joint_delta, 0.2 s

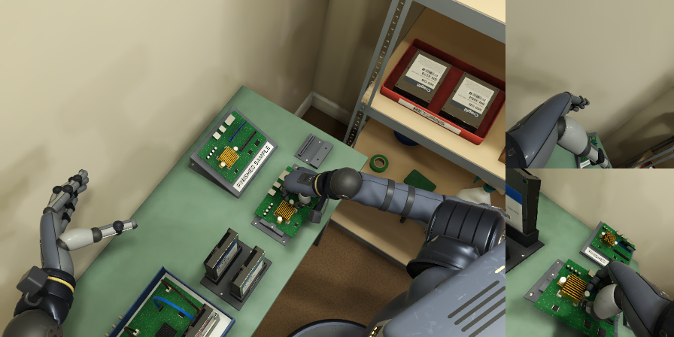R joints -24 33 4 119 23 -55 22, 394 -328 48, 3 9 -100, 100 -9 2, 10, tips 15 29 124, 15 64 126, 7 43 69, -10 41 63, -22 39 57. L joints 67 30 -38 92 -89 56 -121, 592 9 541, -22 -92 -31, -97 24 0, 96, tips 15 12 123, 21 -106 124, 4 -106 125, -13 -107 122, -28 -104 102. Torso joints 802. Camera 251 147 1251, 21 -38 -90, -88 -48 0

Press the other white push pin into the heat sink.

R500501500501500498501501t500499500i500501500m499501503r500500502l501500501
